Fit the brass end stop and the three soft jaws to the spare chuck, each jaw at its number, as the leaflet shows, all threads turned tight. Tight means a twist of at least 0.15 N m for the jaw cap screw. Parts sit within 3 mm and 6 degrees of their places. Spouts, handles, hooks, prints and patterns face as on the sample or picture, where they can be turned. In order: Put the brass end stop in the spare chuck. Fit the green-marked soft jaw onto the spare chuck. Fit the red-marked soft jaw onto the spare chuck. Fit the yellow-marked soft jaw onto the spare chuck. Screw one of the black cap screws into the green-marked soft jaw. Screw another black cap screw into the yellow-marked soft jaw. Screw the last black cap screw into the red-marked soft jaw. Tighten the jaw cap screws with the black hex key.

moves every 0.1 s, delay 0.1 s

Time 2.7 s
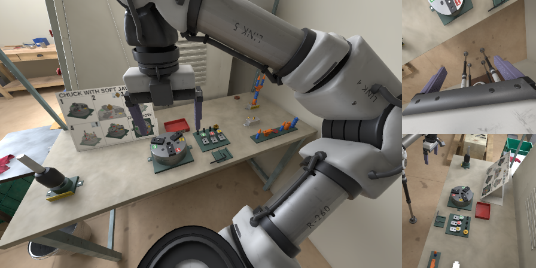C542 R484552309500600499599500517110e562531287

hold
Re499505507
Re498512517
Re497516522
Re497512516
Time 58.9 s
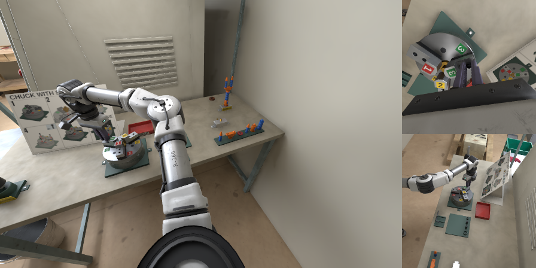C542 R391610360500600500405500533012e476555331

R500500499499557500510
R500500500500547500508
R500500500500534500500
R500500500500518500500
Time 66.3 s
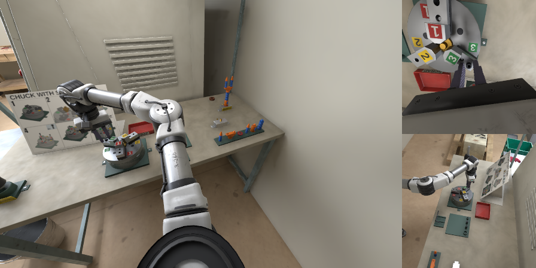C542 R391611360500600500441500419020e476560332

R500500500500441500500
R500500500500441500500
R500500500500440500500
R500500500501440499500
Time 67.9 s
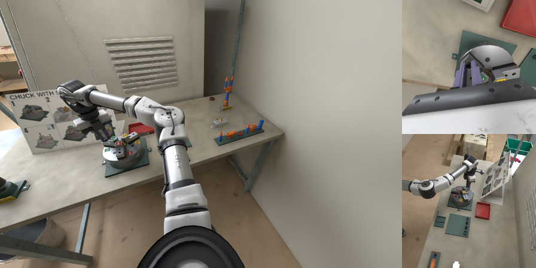C542 R391611360500600500563500577012e476565333

hold
hold
hold
R500501500500513500500
R500501500500527500500
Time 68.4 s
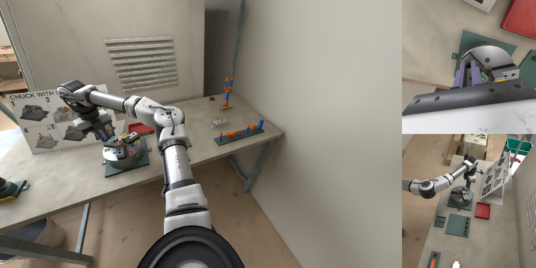C542 R391611360500600500565500576012e476565333

R500501500500541500500
R500501500499553500500
R500501500499558500500
R500501500500559500500e500501500
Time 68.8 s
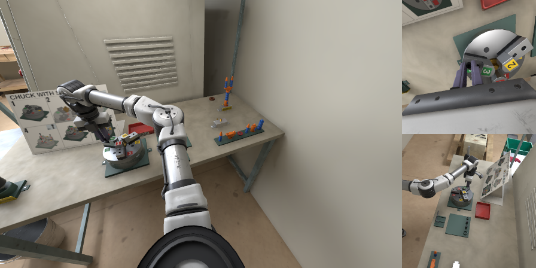C542 R391611360500600500600500509012e476564333

R500501500500559500500
R500501500500559501500
R500501500500559501500
R501501500499559500500
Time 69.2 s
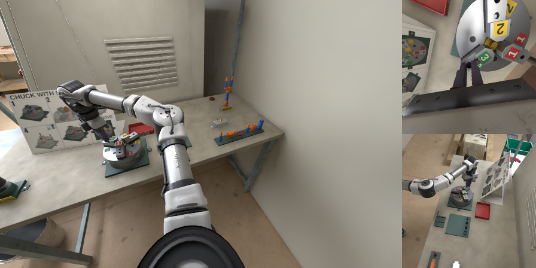C542 R390611360500600500577500436012e476564333

R501500500499560500500
R501500500499560500500
R501500500500559500500
R501500500500559500500
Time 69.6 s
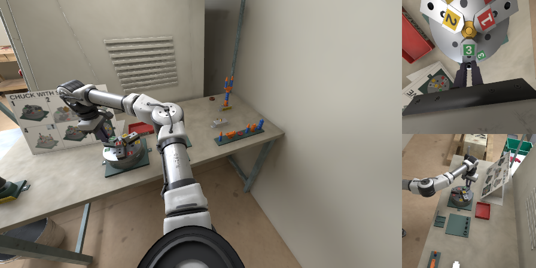C542 R390611360500600500488500401012e476562332

R501500500499559500500
R501500500499559500500
R500500500500560500500
R500500499500560500500
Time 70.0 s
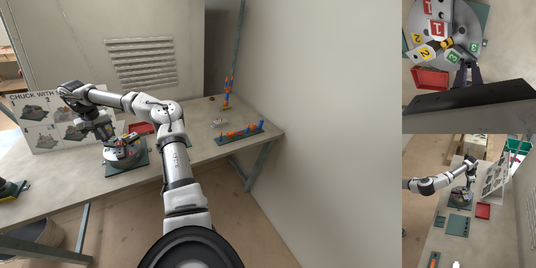C542 R391611360500600500422500438012e476560332

R500500499500559500500
R500500499499559500500
R500500499499559501500
R500500499500559501500
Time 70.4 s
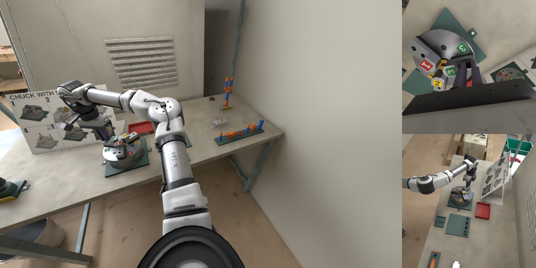C542 R391611360500600500405500533012e476557331

R500500500500559500500
R500500499499557500510
R500500500499547501508
R500500500499532500500
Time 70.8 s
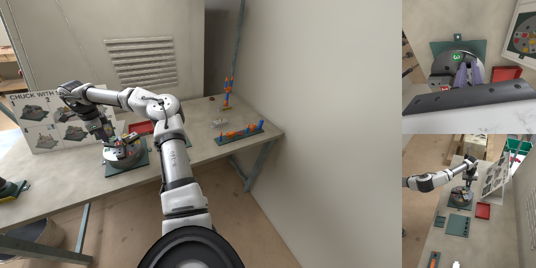C542 R391611360500600500452500588012e476555331

R500500500500507500500
R500500500500482500500
R500500500500461500500
R500500500500449500500
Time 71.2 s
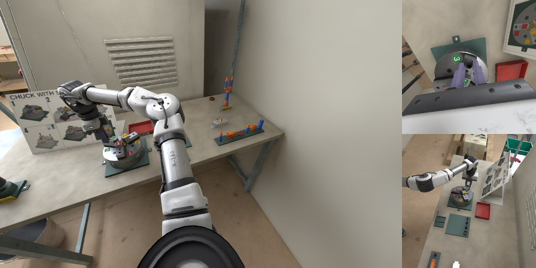C542 R391611360500600500451500587020e476554330

R500500500501445500500
R500500500501444500500
R500501500501443499500
R500500500500443499500
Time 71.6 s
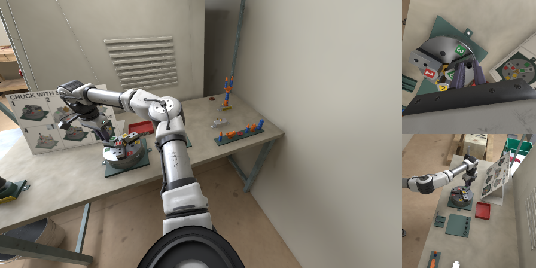C542 R391611360500600500403500522020e476557331

R500500500500444500500
R500500500500444500500
R500500500501444500500
R500500500501443500500
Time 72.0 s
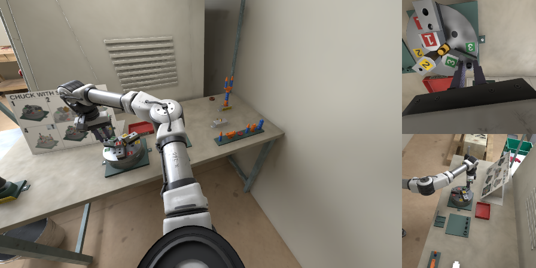C542 R391611360500600500419500442020e476559332

R500500500500443500500
R500500500500444499500
R500501500501444500500
R500500500501443500500
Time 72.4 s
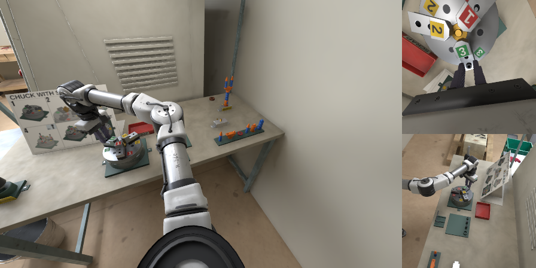C542 R391611360500600500490500401020e476561332

R500500500500443500500
R500500500500444499500
R500500500500444499500
R500500500500444500500
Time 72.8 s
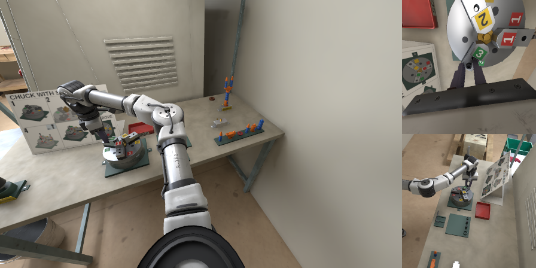C542 R391611360500600500568500427020e476563333

R500500500500444500500
R500500500501443500500
R500500500501443500500
R500500500500444500500
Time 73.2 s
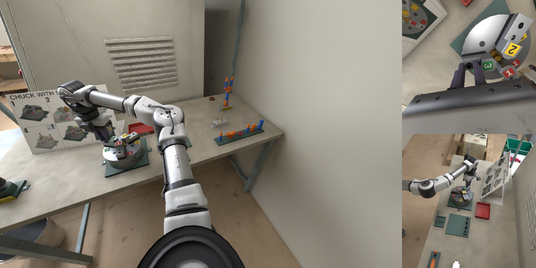C542 R391611360500600500600500503020e476564333

R500500500500444499500
R500500500501445499480
R500500500500455500500
R500500500500468500500
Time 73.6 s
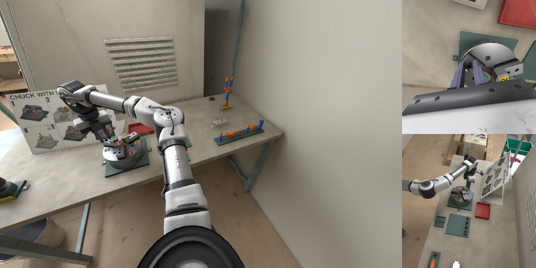C542 R391611360500600500566500575020e476565333

R500501500500483500500
R500500500500494500500
hold
hold
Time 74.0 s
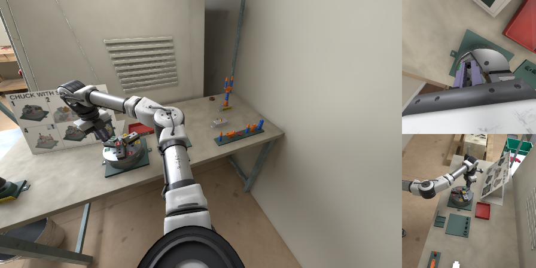C542 R391611360500600500548500588012e476566333

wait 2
R500500500500512500500
R500500500500526500500
R500500500500541500500
R500500500500552500500
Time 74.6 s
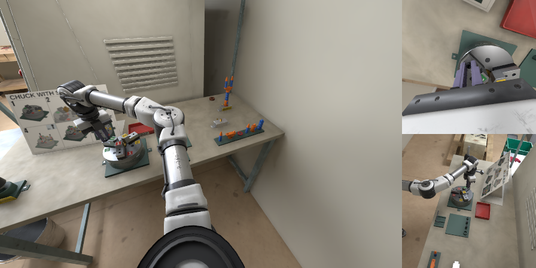C542 R391611360500600500576500565012e476565333

R500500500500557500500e500501500
R500500500500558501500
R500500500500559501500
R500500500499559501500
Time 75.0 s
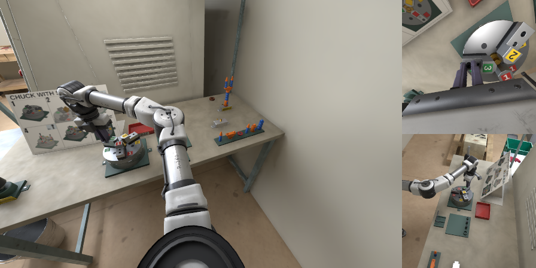C542 R391611360500600500599500484012e476565333

R500500500499558501500
R500500500500558500500
R501500500500558500500
R501500500500558500500
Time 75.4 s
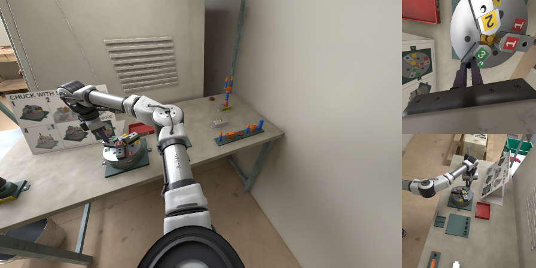C542 R390611360500600500560500420012e476564333

R501500500499558500500
R500500500499559500500
R500500500500559500500
R501500500500558500500
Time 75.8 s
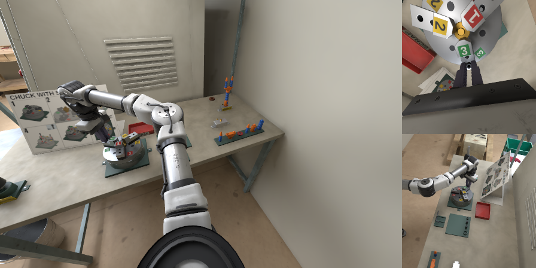C542 R390611360500600500477500403012e476562332

R501500500500558500500
R500500500500558500500
R500500499500558501500
R500500499499558501500
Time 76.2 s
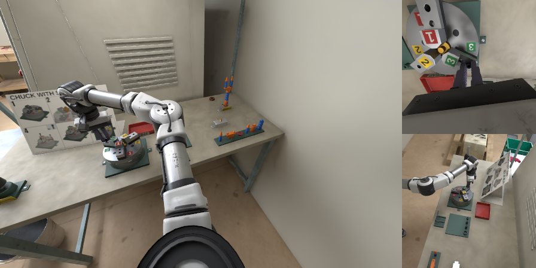C542 R391611360500600500411500455012e476560332

R500500500499558500500
R500500500499559500500
R500500499500559500500
R500500500500556500500
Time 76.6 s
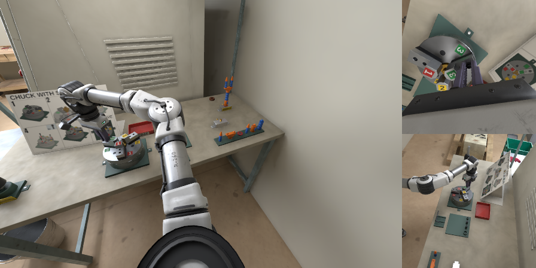C542 R391611360500600500413500550012e476557331

R500500500500485500500
hold
hold
hold
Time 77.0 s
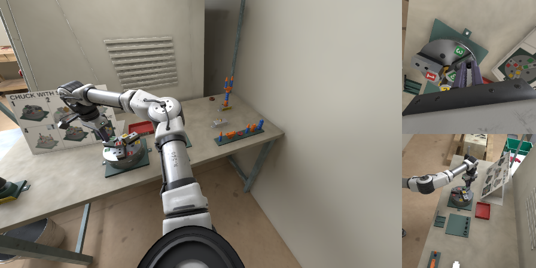C542 R391611360500600500408500538012e476557331

hold
R500500500500500500510
R500500500500500500508
hold
hold
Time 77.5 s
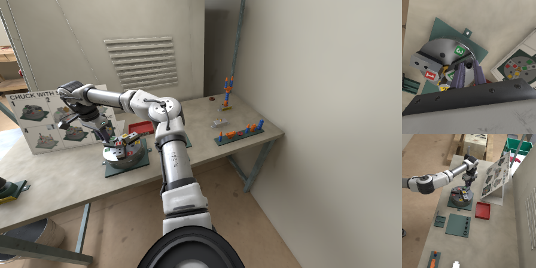C542 R391611360500600500408500538022e476557331

R500498500
R500490500
R504483502500497500500
R515480509500486500500
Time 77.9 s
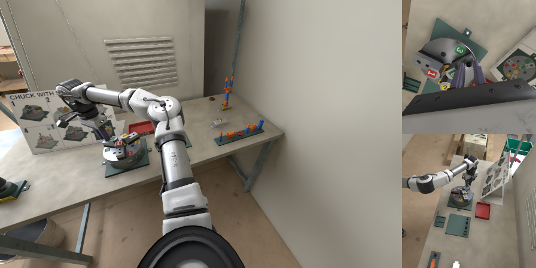C542 R391609360500600500407500537020e476556331

R527483517500475500504
R538490523500465500500
R545498526500458499500
R547501527500455499500
